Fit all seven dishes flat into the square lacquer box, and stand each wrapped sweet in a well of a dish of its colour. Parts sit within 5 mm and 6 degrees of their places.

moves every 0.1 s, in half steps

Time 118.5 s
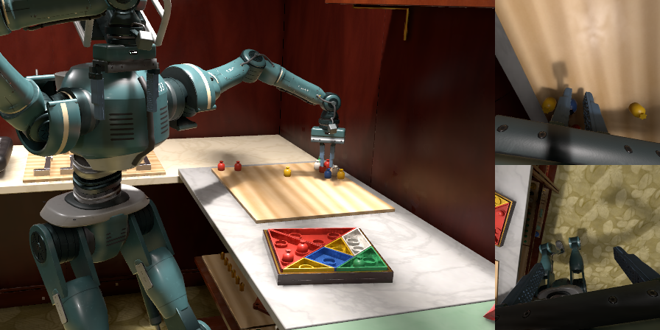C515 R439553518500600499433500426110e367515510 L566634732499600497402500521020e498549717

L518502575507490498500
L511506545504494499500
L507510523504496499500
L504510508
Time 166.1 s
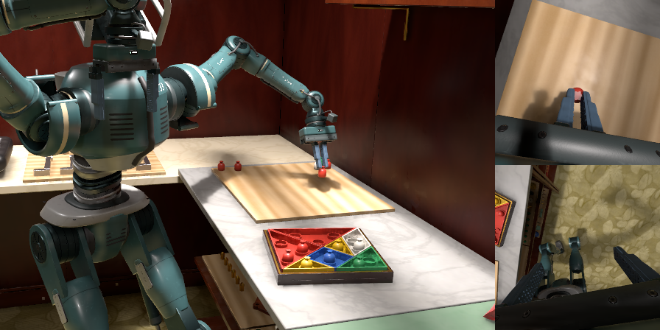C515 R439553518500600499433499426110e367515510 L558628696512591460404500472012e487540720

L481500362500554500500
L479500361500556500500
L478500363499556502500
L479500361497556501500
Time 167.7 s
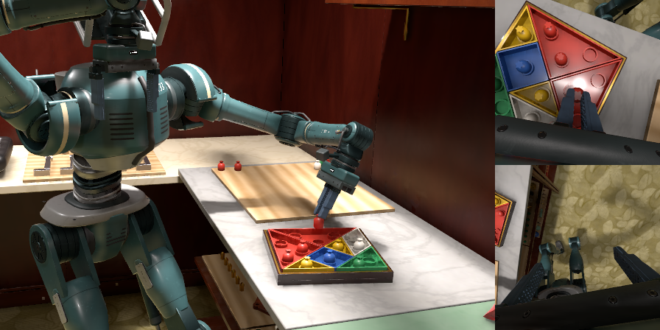C515 R439553518500600499433500426110e367515510 L543630591460591485464500593012e530590665

L499536489
L499526497
hold
hold
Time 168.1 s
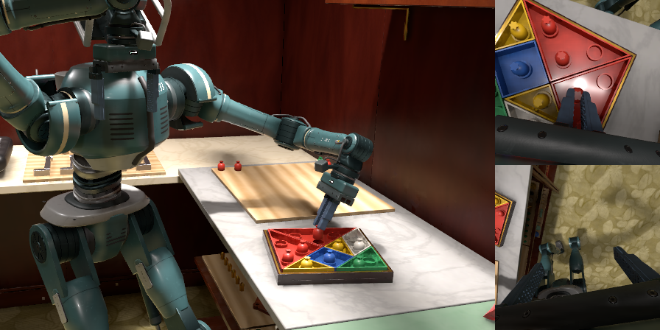C515 R439553518500600499433500426110e367515510 L543636589460590485466500594012e529592663

L502500501
hold
hold
L501504498
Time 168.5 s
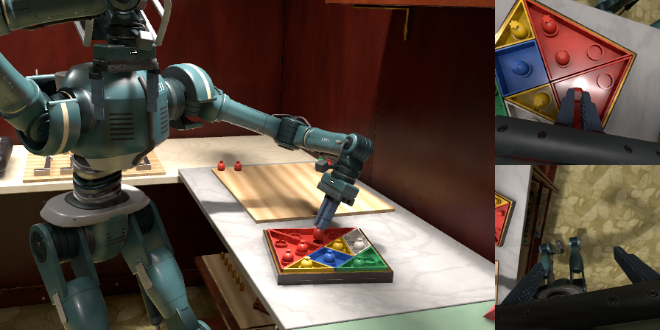C515 R439553518500600499433500426110e367515510 L543636589460591485466500594012e529592663

L503510499
L503514499
L502514501
L500514500
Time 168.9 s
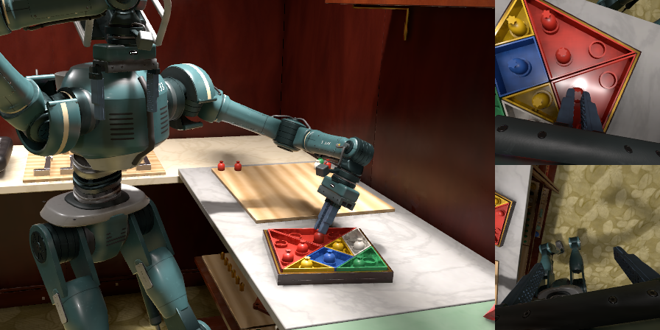C515 R439553518500600499433500426110e367515510 L543639589460590485466500594012e529593663

L500514500
L500510500
hold
hold
L500502500502500501510
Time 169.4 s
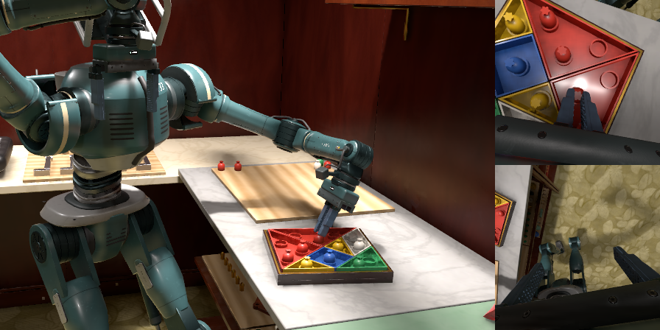C515 R439553518500600499433500426110e367515510 L543640589460590485466500594012e529593663

L500502500502500501508
hold
hold
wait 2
L500490500
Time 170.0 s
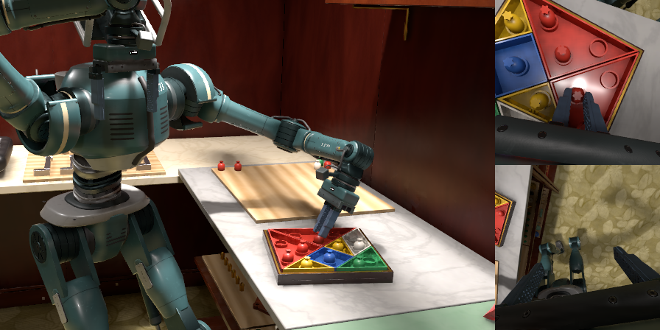C515 R439553518500600499433500426110e367515510 L543640589460590486466500594020e529593662

L499478502
L500472513500498500500
L500472527500496500500
L498482552500492500500
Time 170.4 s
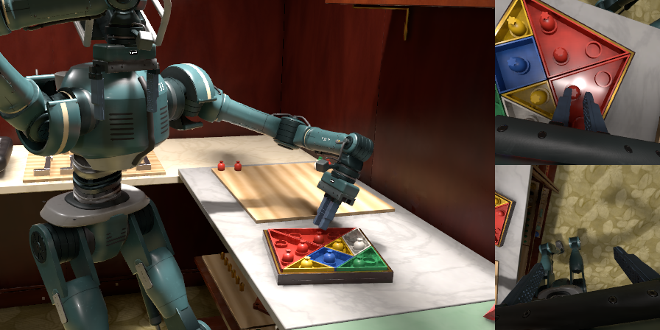C515 R439553518500600499433500426110e367515510 L543635592460591485464500593020e529591665

L494494578500486500500
L492500606500482500500
L490502625500480500500
L487502634500478500500
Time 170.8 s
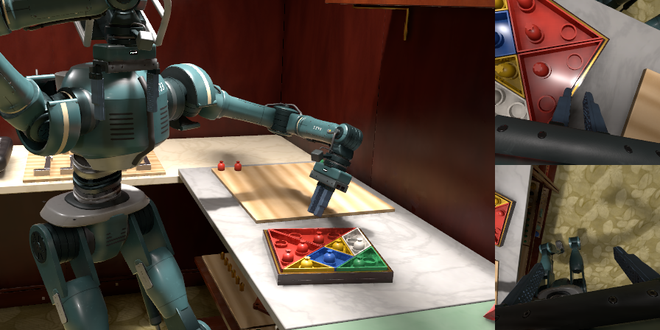C515 R439553518500600499433500426110e367515510 L542634613463591480453500588020e523585688

L483500635499478502500
L478500636499478502500
L479500634500476500500
L477500633500476500500e428368555
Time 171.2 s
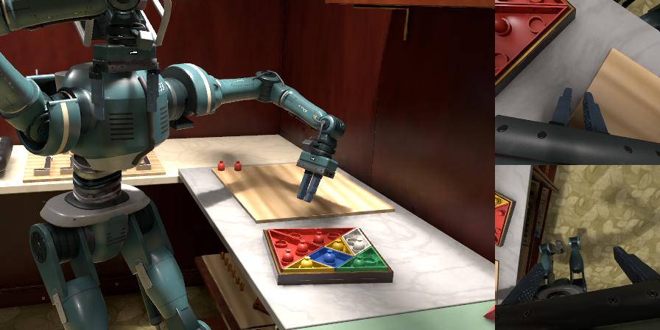C515 R439553518500600499433500426110e367515510 L537635642467591474439500579020e510560710

L472500634500476500500
L469500633500478500500
L466500634502478501500
L463500631502478501500
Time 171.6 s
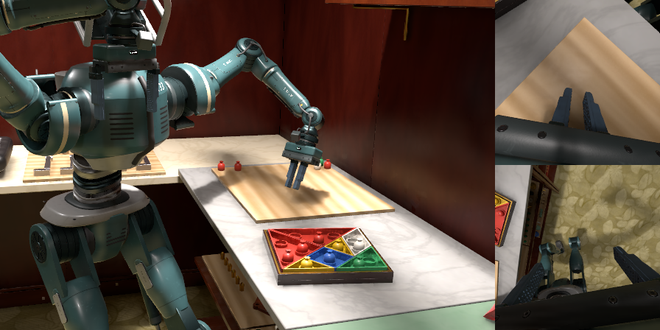C515 R439553518500600499433500426110e367515510 L530634670472591469426500568020e494539717

L459502630502478501500
L456502627500478500500
L455500629500478500500
L452500625502476501500
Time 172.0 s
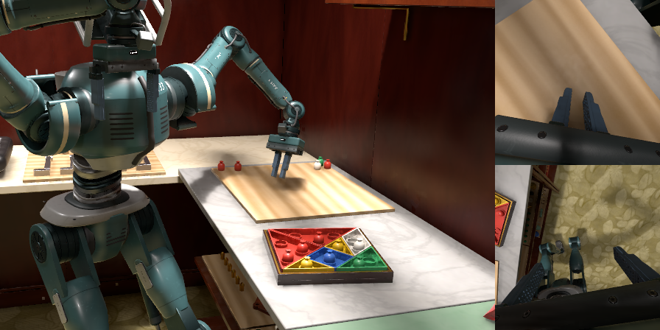C515 R439553518500600499433500426110e367515510 L521634697478591464416501554020e480532720

L448502624501476503500
L443502622499478502500
L440502624500478500500
L439500619502478501500
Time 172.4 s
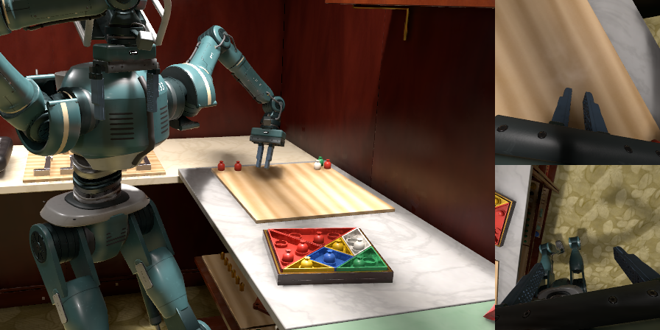C515 R439553518500600499433500426110e367515510 L509634723484590460408501539020e469532723

L437500621502478501500
L437502614502478501500
L437502606500480500500
L448500586500484500500
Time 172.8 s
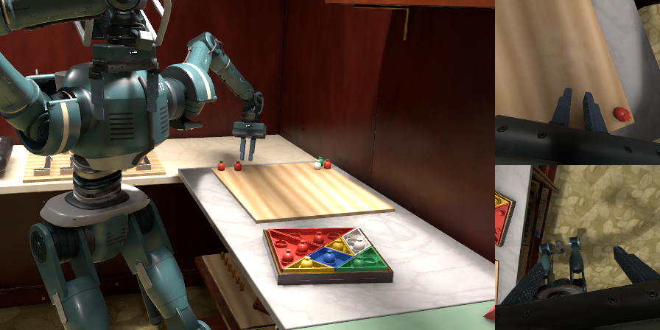C515 R439553518500600499433500426110e367515510 L495634747490590458403501523020e461539726

L459502565502488501500
L475506538502492501500
L488508519
L498506508
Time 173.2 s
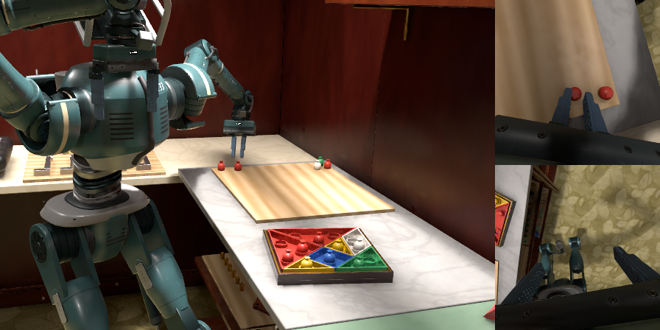C515 R439553518500600499433500426110e367515510 L489635757493591458401501517020e458544728

hold
hold
hold
L503504497499500502500
L504508493
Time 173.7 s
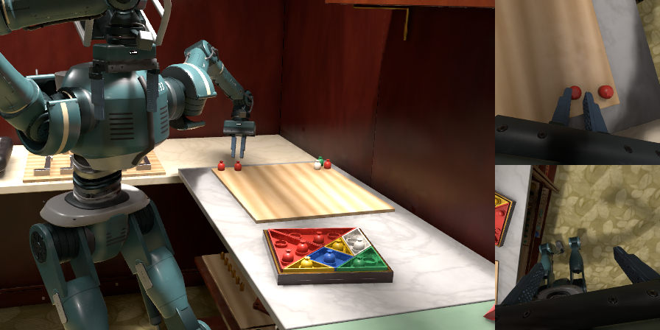C515 R439553518500600499433500426110e367515510 L489636757493591458402500517020e459544728

L504514495
L503518499
L502516501
L500512500
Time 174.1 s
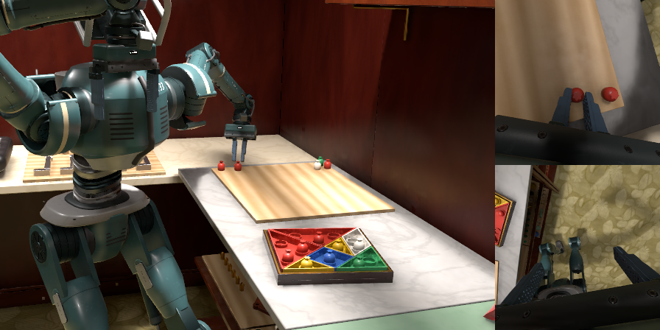C515 R439553518500600499433500426110e367515510 L490639756492590458402500517020e460546729

hold
hold
hold
L500500500502500501481
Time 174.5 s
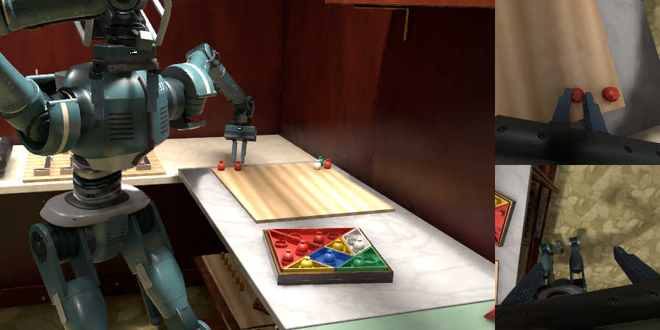C515 R439553518500600499433500426110e367515510 L489640756492591458402500517018e460546729

hold
hold
hold
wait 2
L500490500
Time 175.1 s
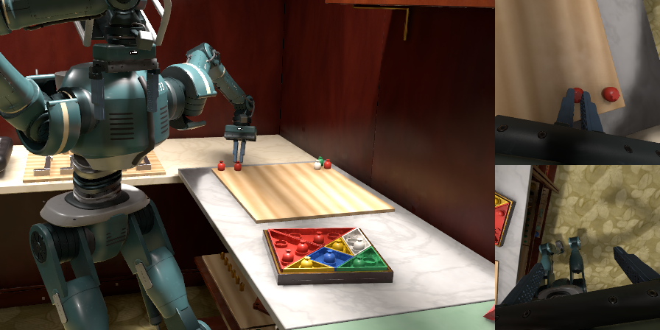C515 R439553518500600499433500426110e367515510 L489640756492591459402499517011e460546729

L500476500
L500458500
L501448498
L508454488498502499500
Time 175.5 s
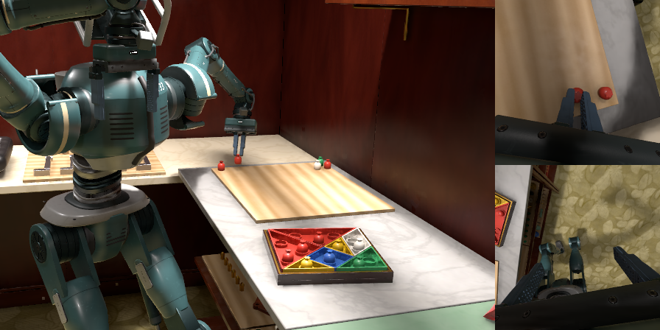C515 R439553518500600499433500426110e367515510 L490632756492591459402499517011e458541727

L519468474498506499500
L534484452498512499500
L549494432500518500500
L560500408500524500500
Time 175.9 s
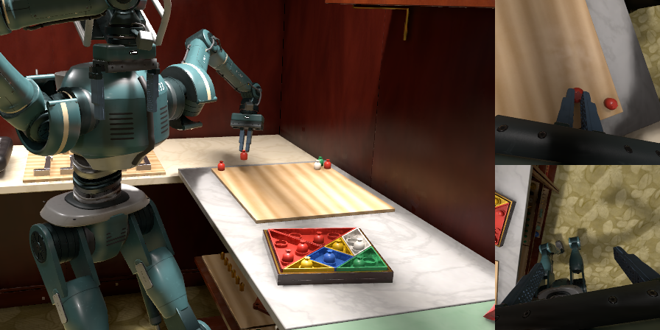C515 R439553518500600499433500426110e367515510 L496627747489591459403500526011e460534725

L568500391500528500500
L569500381498530499500
L565498380498532499500
L559498378498532499500
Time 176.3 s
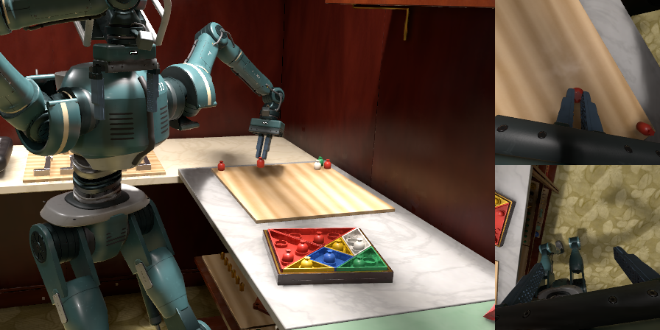C515 R439553518500600499433499426110e367515510 L511628723480591463411499546012e469529721

L556500377500530500500
L550500375500530500500
L546498374498530499500
L540498374498530499500
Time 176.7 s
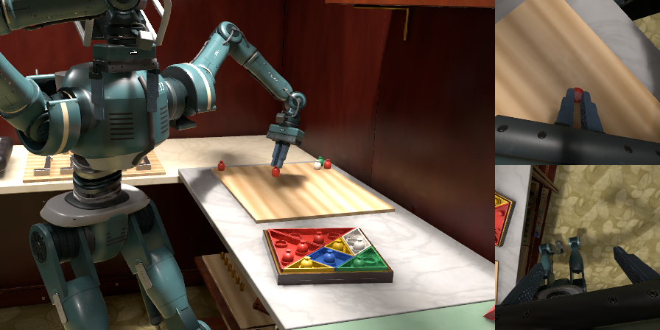C515 R439553518500600499433499426110e367515510 L522628696472591468424499565012e480529718

L536500373498530499500
L531500369498530499500
L526498370500530500500
L521498368500530500500
